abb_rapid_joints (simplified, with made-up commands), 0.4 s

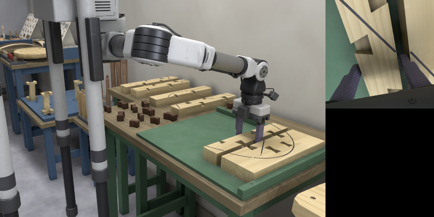R joints 104 99 -104 106 -85 74 -1, 532 -393 48, 0 0 -100, 0 -100 0, 67. Torso joints 636. Base. Camera -272 -1023 485, 56 76 -33, 81 -59 0
MoveAbsJ [104.3,99.4,-104.0,105.7,-84.6,74.1,-0.5], v10, fine, tool0;
g_MoveTo 66.9;
Set_torso [636.0];
Set_base [0.0,0.0,0.0];

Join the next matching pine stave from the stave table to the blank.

MoveAbsJ [103.6,104.7,-106.0,114.4,-95.9,72.1,11.8], v100, fine, tool0;
Set_base [-0.2,0.1,0.0];
